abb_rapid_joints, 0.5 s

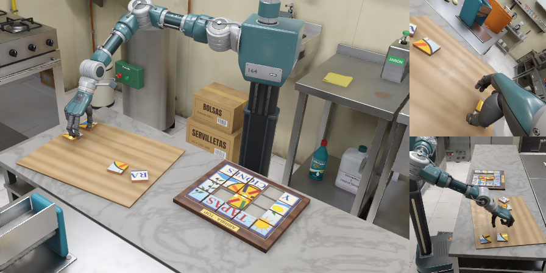R joints 61 100 -90 93 100 -25 -8, 407 -562 58, 0 1 -100, 100 -9 0, 62, tips 15 8 124, 24 85 125, 7 85 125, -10 40 66, -22 39 60. Torso joints 764. Base. Camera 1572 273 897, -82 -26 -52, -34 94 6
MoveAbsJ [61.5,100.2,-89.8,92.6,100.2,-25.2,-8.1], vmax, fine, tool0;
g_MoveTo 62.0;
Set_thumb [15.3,8.2,124.5];
Set_index [23.9,85.1,125.4];
Set_middle [6.6,85.3,125.4];
Set_ring [-9.8,39.8,65.7];
Set_little [-21.5,38.7,59.7];
Set_torso [764.4];
Set_base [0.0,0.0,0.0];

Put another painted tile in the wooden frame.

MoveAbsJ [59.6,98.4,-91.6,84.4,102.7,-21.8,-6.0], vmax, fine, tool0;
Set_thumb [15.3,8.1,124.4];
Set_index [23.9,85.6,125.4];
Set_middle [6.6,85.5,125.4];
Set_little [-21.3,38.6,59.7];
